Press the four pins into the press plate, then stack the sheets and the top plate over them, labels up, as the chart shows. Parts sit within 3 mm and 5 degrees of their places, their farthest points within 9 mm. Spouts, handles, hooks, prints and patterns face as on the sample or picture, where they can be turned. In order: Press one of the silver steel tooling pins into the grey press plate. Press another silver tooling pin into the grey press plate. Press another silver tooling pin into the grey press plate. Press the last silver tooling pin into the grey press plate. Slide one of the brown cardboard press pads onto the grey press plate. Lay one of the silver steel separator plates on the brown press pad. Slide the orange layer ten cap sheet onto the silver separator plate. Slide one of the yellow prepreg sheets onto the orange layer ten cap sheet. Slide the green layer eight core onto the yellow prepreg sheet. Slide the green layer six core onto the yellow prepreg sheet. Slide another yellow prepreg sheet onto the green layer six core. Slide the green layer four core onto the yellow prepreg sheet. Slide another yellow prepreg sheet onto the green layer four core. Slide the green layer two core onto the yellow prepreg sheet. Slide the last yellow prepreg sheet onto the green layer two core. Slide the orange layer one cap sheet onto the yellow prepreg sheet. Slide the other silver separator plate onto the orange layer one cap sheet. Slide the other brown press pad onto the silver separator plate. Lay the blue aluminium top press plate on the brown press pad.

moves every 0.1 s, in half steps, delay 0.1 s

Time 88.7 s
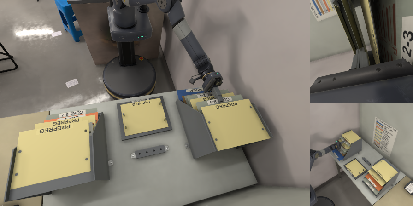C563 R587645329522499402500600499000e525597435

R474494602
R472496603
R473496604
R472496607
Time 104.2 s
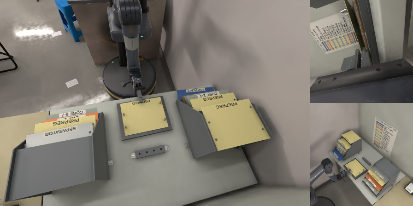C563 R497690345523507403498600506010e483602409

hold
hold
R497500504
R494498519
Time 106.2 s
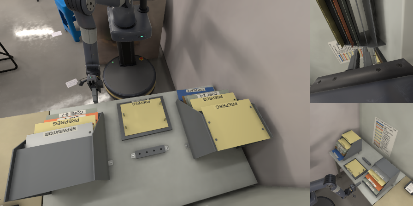C563 R436679339522501402499600501012e432597415

R410488462
R427492464
R447496473
R471496485
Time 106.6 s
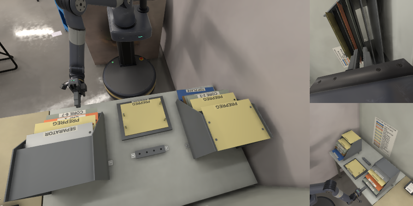C563 R417677331522500403499600500012e422600418

R492496497
hold
hold
hold
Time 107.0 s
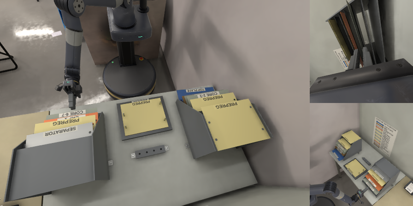C563 R413676329522500402499600500012e420602419

hold
R503500501
hold
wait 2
R504498485
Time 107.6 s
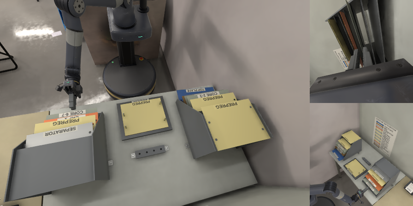C563 R413677328522500402499600500012e421602419

R509498469
R511498463
R508496467
R505498482
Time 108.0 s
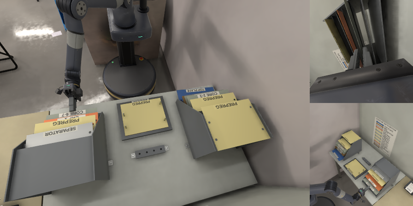C563 R415677323522500402499600500012e423604417

R500498496
hold
R501498502500502500488
hold
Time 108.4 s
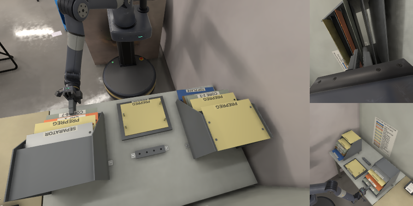C563 R415676320522500402499600500012e424605416

hold
hold
R501496506
R495494522
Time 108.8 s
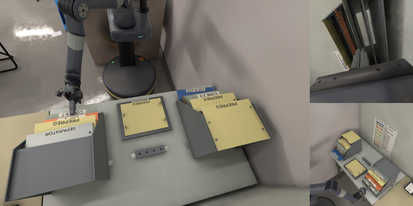C563 R415677320521500402499600500000e424605416

R490490543497498499500
R483492570
R479494595
R478496606
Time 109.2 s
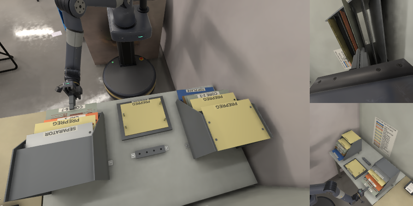C563 R413676329522499402500600499000e421601419

R478496606
R478496606
R483496606
R505496598
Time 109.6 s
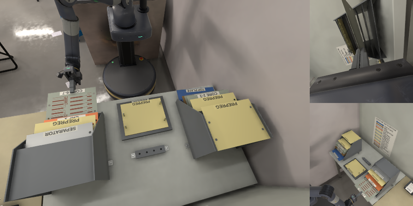C563 R409675352522499402500600499000e411595428

R535498585
R572498552
R599498525498498501500
R610498511
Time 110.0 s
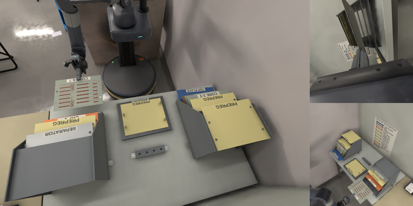C563 R416675370522499402500600499000e409592432

R609500509
R610500511
R612500510
R611500508
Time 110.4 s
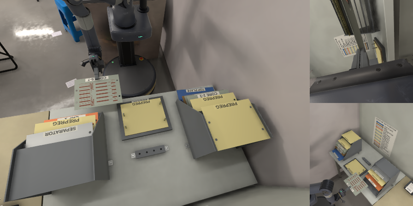C563 R440675371522499402500600499000e423592422

R608500503
R609502491500498500500
R604506476
R598510459497498499500
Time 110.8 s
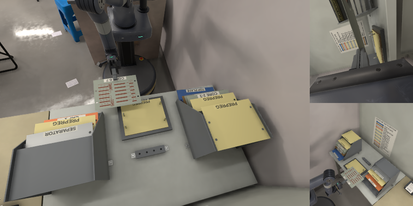C563 R464675371522499403500600499000e448594412

R590514447
R580516436
R577516429
R565514437
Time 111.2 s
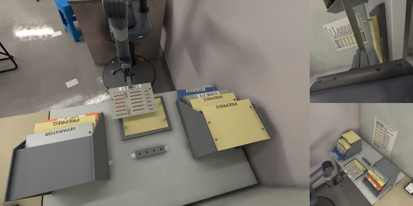C563 R484679359523498403500600498000e472596409

R556512446
R539508461
R523504475
R506500490
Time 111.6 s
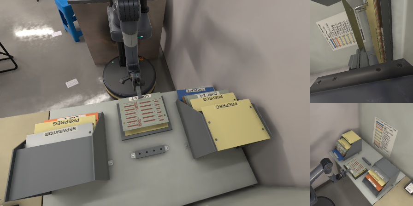C563 R497682347523498403500600498000e482599410

hold
R499498503500500500500
hold
hold
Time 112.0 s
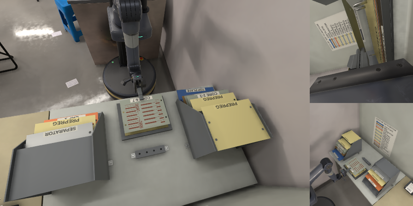C563 R498682346523498403500600498000e483599410

R496498502500500500500
R496502502
R498514501502500499500
R498524501
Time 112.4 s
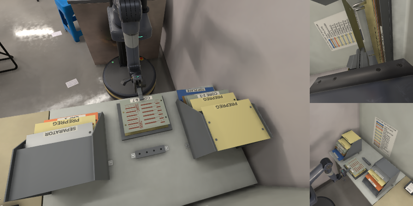C563 R498683346523499403500600499000e483599410

R499522503503500501500
R499520503506500504500
R501518502508500503500
R501516502510500502500
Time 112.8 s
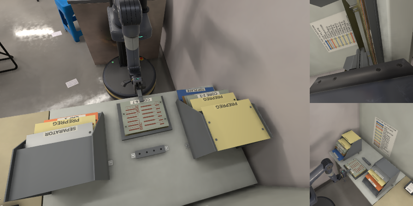C563 R498688345523503403498600503000e483602409

R501510502
R499502503
hold
hold
R499498503500500500510
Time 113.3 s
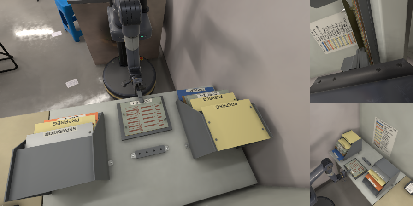C563 R498690345523507403498600506000e483602409

R499498503500500500507
hold
hold
R496498511
R492498529
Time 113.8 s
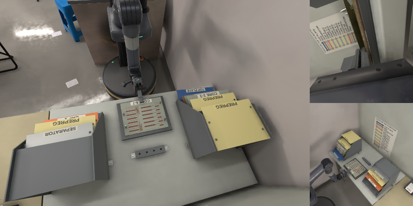C563 R498690345523507403498600506004e484602409

R483494542500500500508
R471486545
R451474522
R430460481497500499500
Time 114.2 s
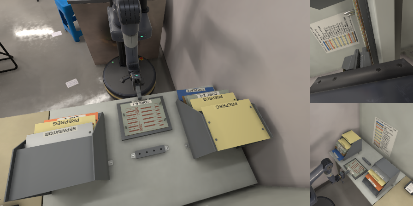C563 R494689353523507403498600507012e482601409

R418452455
R415452448497502499500
R415454448497502499500
R416454447497502499500
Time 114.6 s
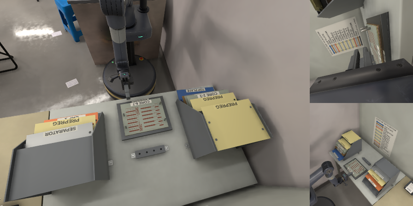C563 R477680346522505403498600505012e465593411

R414450446497502499500
R417452449497500499500
R415452448496500500500
R417452449497502499500
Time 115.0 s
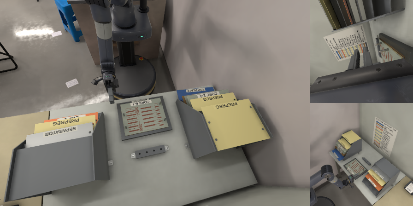C563 R459669334522503402499600503012e451587415

R415452448497502499500
R415452448497502499500
R416458450497502499500
R415464448
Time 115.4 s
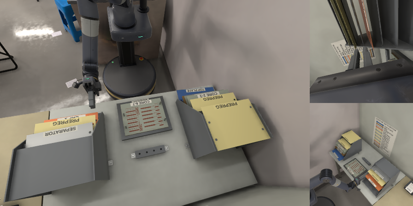C563 R440659322521501402499600501012e441585418

R418476451
R431486458
R456494473
R481498489
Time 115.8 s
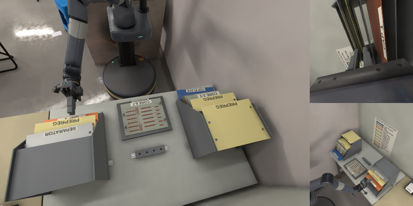C563 R423654312520500402499600500012e433589419

hold
R502498504
hold
R504498494
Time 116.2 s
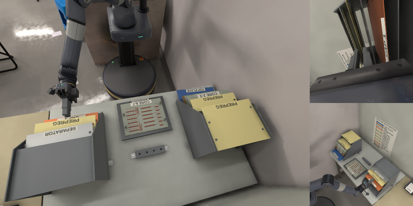C563 R420654310520501402499600500012e431591418

R506498477497500499500
R508498467
R509498464500500500500
R506496475
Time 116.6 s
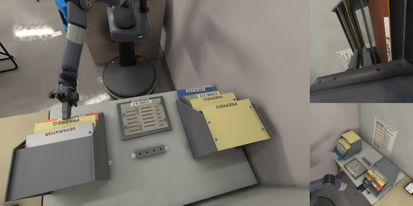C563 R421654304520500402500600499012e432593416

hold
R502498499
R501498502500500500488
hold
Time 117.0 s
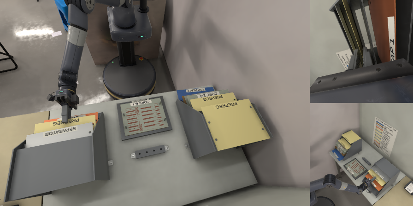C563 R422654302520500402500600500012e433595415

hold
hold
R501496506
R497492521498500501500
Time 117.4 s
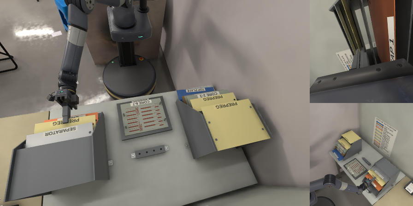C563 R422654302520500402500600500000e433595415

R490490543497500499500
R482492569
R477494589
R474496602498498501500
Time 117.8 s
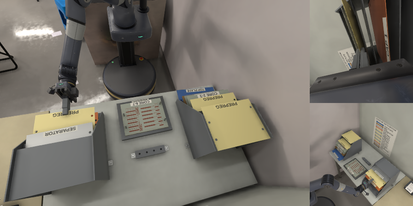C563 R419653313520499402500600499000e431590419

R474498606
R474498606500498500500
R478496606500498500500
R499496598
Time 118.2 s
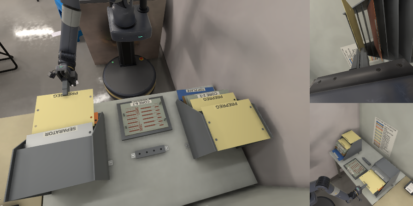C563 R414653336521499402500600499000e425581427

R525496588
R563498556500498500500
R595500525
R609500509
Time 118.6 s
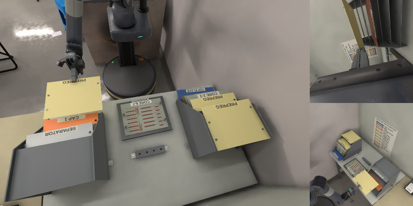C563 R423652351522499402500600499000e425574433

R609498509
R610498511
R608500512498498501500
R607502510
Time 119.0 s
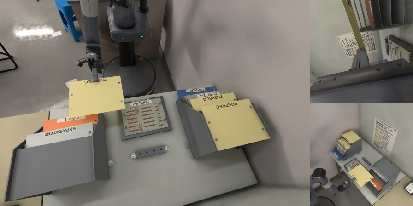C563 R447652353522499402500600499000e439571429

R606504508
R604516503
R602532499
R594548492
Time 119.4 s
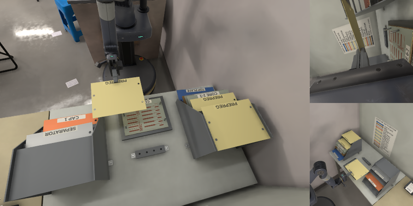C563 R470655353522499403499600499000e456572424

R584560486
R574570482
R565576479
R555568480
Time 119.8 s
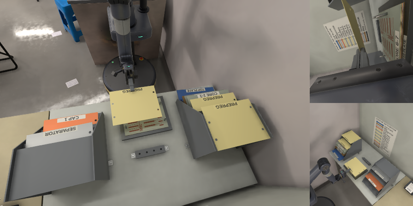C563 R488670349523499403499600499000e473584415

R548558483
R532540489
R520524495
R506508499
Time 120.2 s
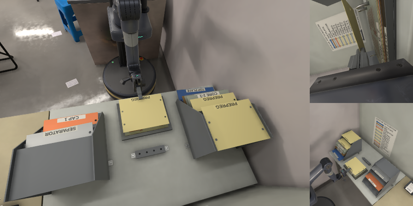C563 R497681346523499403499600498000e482598410

R501500502
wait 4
R496498502
hold
R496498502
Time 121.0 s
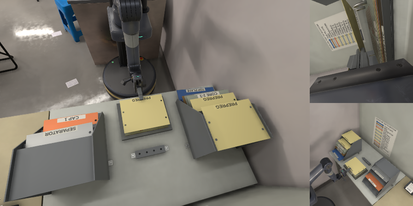C563 R498682346523499403499600499000e483599410

hold
hold
R499502503
R499508503500498500500
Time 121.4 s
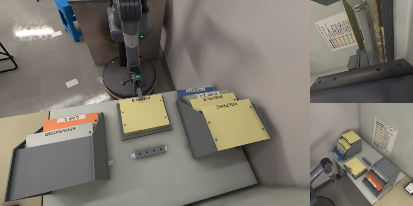C563 R497682346523499403499600499000e483599410

R498514501
R498520501500500500500
R498520501503500501500
R499518503507500501500
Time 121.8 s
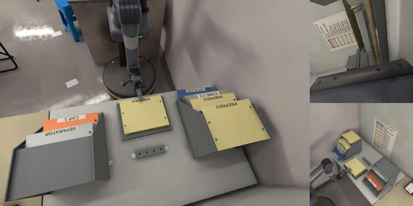C563 R497685346523499403499600499000e483602409

R498516501510500502500
R498514501510500502500
R499508503
R499502503
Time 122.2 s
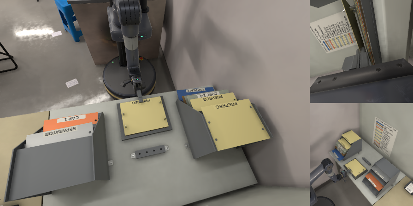C563 R497689345523506403498600506000e483602409

hold
hold
R499498503500500500510
R499498503500500500507
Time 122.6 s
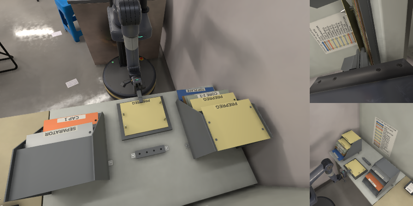C563 R497690345523507403498600506000e483602409

hold
hold
R496498511
R493498526
R492494544500500500508
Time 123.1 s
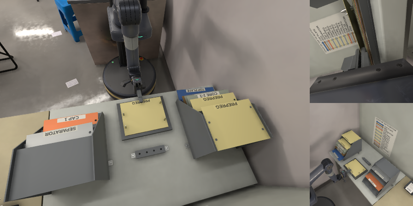C563 R497690346523507403498600506004e483602409

R498490555
R525484548498500501500
R566478526497500499500
R595472512497500499500
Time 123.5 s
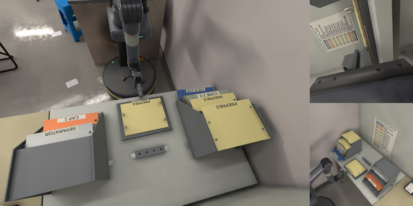C563 R498688356523507403498600506012e486600410

R601470506497502499500
R598470505497502499500
R597472504497500499500
R598472505497500499500
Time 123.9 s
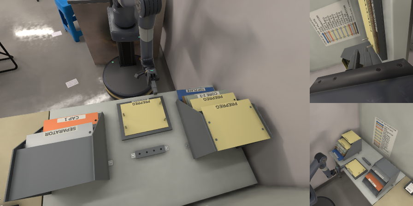C563 R520682357523504403498600504012e504596420

R598470505497500499500
R600470505497500499500
R597470504497500499500
R598470505497500499500
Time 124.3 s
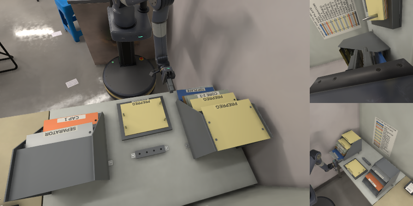C563 R542676358522502403499600502012e517593430

R597472506497500499500
R599474503497500499500
R599480498
R588486497
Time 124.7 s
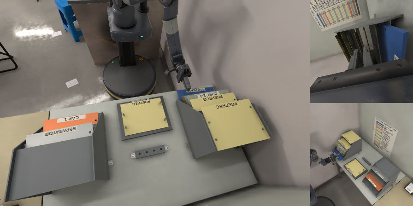C563 R564670358522500402499600500012e527593439

R572492496
R547494497499498498500
R518498500
hold
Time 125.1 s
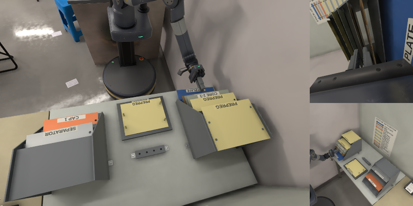C563 R581669357522500402500600500012e532598442

hold
hold
hold
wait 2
R498498483
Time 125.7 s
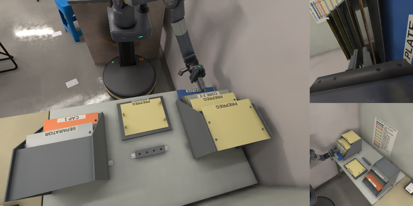C563 R581669357523500403500600500012e532598442

R501498466
R506498462
R506498466498500501500
R502498481
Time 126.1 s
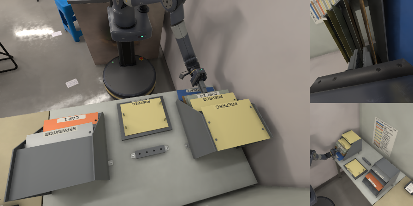C563 R582669350522500403500600500012e531600440

hold
hold
R498498501500500500488
hold
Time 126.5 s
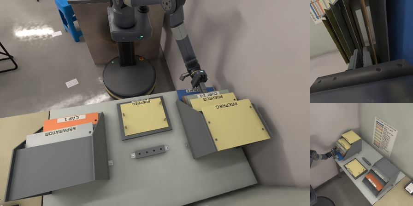C563 R582669349522499403500600499012e531601439

hold
hold
R498496505
R493492521
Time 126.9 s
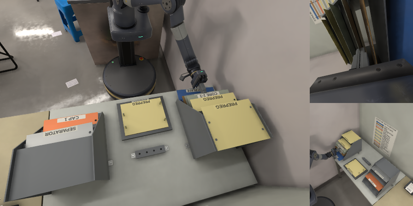C563 R582669348522499403500600499000e531602439

R487490542497500499500
R482490569
R477494589
R474494602
